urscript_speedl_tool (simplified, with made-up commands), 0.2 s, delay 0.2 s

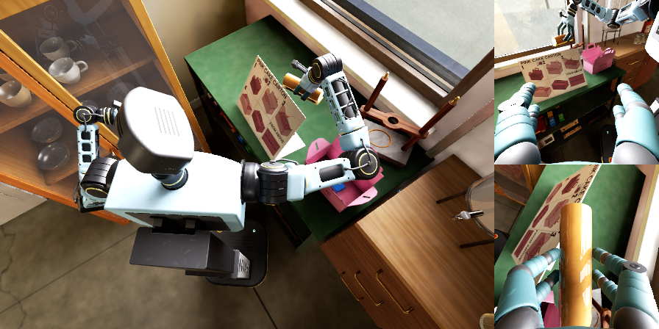R 162 724 667, -15 87 47, 56 -32 76, 41, tips 19 -29 131, 19 28 130, -19 28 130, -19 -31 130. L -401 703 532, 94 32 10, 7 11 -99, 112, tips 19 66 131, 19 -66 131, -19 -66 131, -19 66 131. Base. Camera 1065, -7 90 43, 100 8 0

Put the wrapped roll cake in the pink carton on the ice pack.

right: speedl(in_tool([-0.005, 0.005, 0.005, 0.00, 0.00, 0.00]), a=5)
right: rq_move(195)
right: set_thumb([0.000, 0.000, 0.000])
right: set_index([0.000, 0.000, 0.000])
right: set_middle([0.000, 0.006, 0.005])
right: set_ring([0.000, 0.000, 0.000])
left: speedl(in_tool([0.001, -0.004, 0.006, 0.00, 0.00, 0.00]), a=5)
left: rq_move(0)
left: set_thumb([0.000, 0.000, 0.000])
left: set_index([0.000, 0.000, 0.000])
left: set_middle([0.000, 0.000, 0.000])
left: set_ring([0.000, 0.000, 0.000])
set_base([-0.125, -0.117, -0.51])
